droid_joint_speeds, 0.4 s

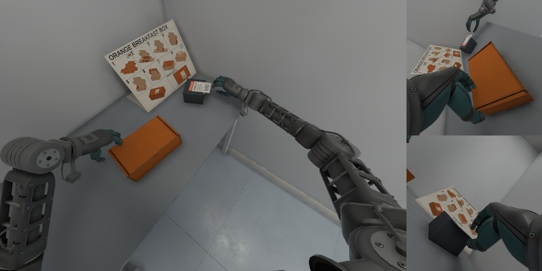R joints 43 48 -52 62 4 31 46, 736 -337 886, 76 35 -54, 38 43 82, 24, tips 15 27 125, 21 66 126, 4 66 125, -12 67 122. L joints 37 36 -25 108 55 -85 -22, 562 198 935, 15 15 -98, -57 82 4, 60, tips 15 -9 124, 21 -84 125, 4 -85 125, -12 -85 122. Torso joints 287. Base. Camera 220 -27 1435, 45 -20 -87, -41 -91 0

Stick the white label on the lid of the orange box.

[0.16, -0.28, -0.06, -0.31, -0.07, 0.01, -0.02, 0.75, 0.000, 0.000, 0.000, 0.000, 0.000, 0.000, 0.000, 0.000, 0.000, 0.000, 0.000, 0.000, 0.00, 0.00, 0.00, 0.00, 0.00, 0.00, 0.00, 0.37, 0.000, 0.000, 0.000, 0.000, 0.000, 0.000, 0.000, 0.000, 0.000, 0.000, 0.000, 0.000, 0.000, 0.000, 0.000, 0.000]
